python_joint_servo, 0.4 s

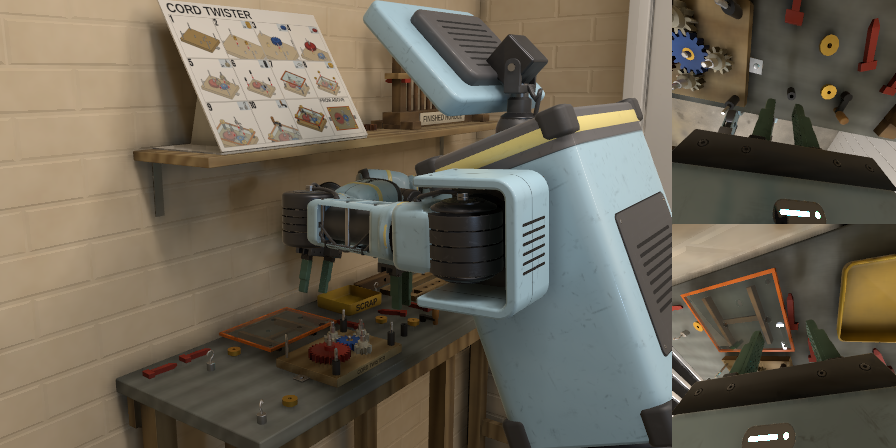R joints 107 20 -89 66 -84 76 -135, 611 -86 81, 1 26 -96, 0 -96 -26, 60. L joints 110 -6 -94 86 88 -86 93, 395 -121 81, -1 1 -100, 0 -100 -1, 25. Torso joints 438. Base. Camera -363 1039 540, 61 -76 -21, -78 -63 -1
right.servo_j([1.867, 0.357, -1.545, 1.157, -1.472, 1.327, -2.362])
right.gripper.move(0.060)
left.servo_j([1.918, -0.111, -1.647, 1.502, 1.527, -1.504, 1.620])
left.gripper.move(0.025)
torso.move(0.438)
base.move(0.000, 0.000, 0.000)

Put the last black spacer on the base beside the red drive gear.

right.servo_j([1.866, 0.357, -1.545, 1.158, -1.473, 1.327, -2.361])
left.servo_j([1.887, -0.152, -1.666, 1.446, 1.498, -1.481, 1.608])
